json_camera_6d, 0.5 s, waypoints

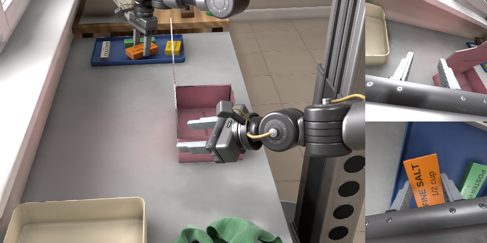R -142 -251 1651, -10 86 50, -57 -47 68, 55. L 14 29 967, -80 7 60, 36 -73 58, 50. Base. Camera 775, -3 -82 -58
{"right": {"position": [-0.142, -0.251, 1.651], "rotation": [-0.818, 0.216, -0.533, -0.566, -0.466, 0.680], "gripper": 0.055}, "left": {"position": [0.014, 0.029, 0.967], "rotation": [-0.479, -0.678, -0.558, 0.363, -0.731, 0.578], "gripper": 0.050}, "base": [0.000, 0.000, 0.000]}

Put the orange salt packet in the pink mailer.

{"right": {"position": [-0.083, -0.259, 1.572], "rotation": [-0.878, 0.153, -0.453, -0.464, -0.503, 0.730], "gripper": 0.052}, "left": {"position": [0.014, 0.029, 0.967], "rotation": [-0.479, -0.679, -0.556, 0.362, -0.730, 0.579], "gripper": 0.050}, "base": [0.000, 0.000, 0.000]}
